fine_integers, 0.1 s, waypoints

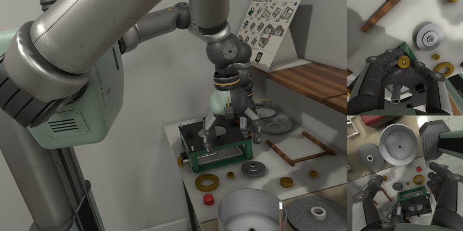R 409 -31 1093, 0 0 -100, -100 5 0, 99, tips 0 -59 145, 23 58 147, 0 58 147, -23 58 147. L 508 318 925, 0 0 -100, -44 -90 0, 22, tips 0 18 144, 23 -11 145, 0 -22 147, -23 -12 145. Base. Camera 338 -659 1448, -9 92 -38, 99 3 -17
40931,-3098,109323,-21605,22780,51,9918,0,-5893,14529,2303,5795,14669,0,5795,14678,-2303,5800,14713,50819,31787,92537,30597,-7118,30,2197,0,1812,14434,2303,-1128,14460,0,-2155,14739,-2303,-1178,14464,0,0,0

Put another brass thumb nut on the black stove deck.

40925,-3152,109319,-21558,22693,220,9962,0,-5902,14518,2303,5761,14662,0,5750,14669,-2303,5764,14704,50836,31883,92616,30673,-6715,16,741,0,1614,14335,2303,-1113,14464,0,-1752,14638,-2303,-1162,14468,22,-22,0
